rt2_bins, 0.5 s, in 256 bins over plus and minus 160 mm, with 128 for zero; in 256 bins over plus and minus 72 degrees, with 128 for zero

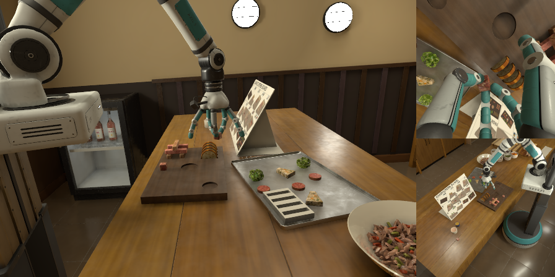R 536 182 136, 1 0 -100, 40 92 0, 20, tips 0 -18 145, 89 -29 145, 10 14 145, -11 15 146, -91 -29 145. Base. Camera 276 -684 402, 24 92 -30, 96 -27 -7

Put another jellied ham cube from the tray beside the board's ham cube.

0 47 142 126 128 128 69 246 128 128 128 128 128 128 128 128 128 128 128 128 128 128 128 128 128 128
